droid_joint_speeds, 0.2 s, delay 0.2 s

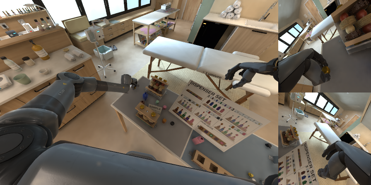R joints 54 117 -58 127 89 -42 32, 522 -389 1243, 0 0 -100, 100 9 0, 40, tips 16 19 124, 26 75 124, 6 75 125, -13 40 67. L joints 63 41 -100 71 34 -29 80, 684 159 903, 0 0 -100, -99 12 0, 21, tips 17 -27 123, 25 -65 125, 6 -65 124, -13 -40 59. Torso joints 828. Base. Camera 124 13 1575, 60 10 -79, 17 -99 0

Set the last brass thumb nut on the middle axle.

[0.00, -0.01, 0.00, -0.01, 0.00, 0.00, 0.00, 0.58, 0.000, 0.000, 0.000, 0.000, 0.000, 0.000, 0.000, 0.000, 0.000, 0.000, 0.000, 0.000, 0.06, 0.38, 0.07, 0.97, -0.31, -0.63, 0.47, 0.93, 0.000, -0.006, 0.000, 0.000, 0.000, 0.000, 0.000, 0.000, 0.000, -0.001, -0.005, -0.005, 0.000, 0.000, 0.000, 0.00]
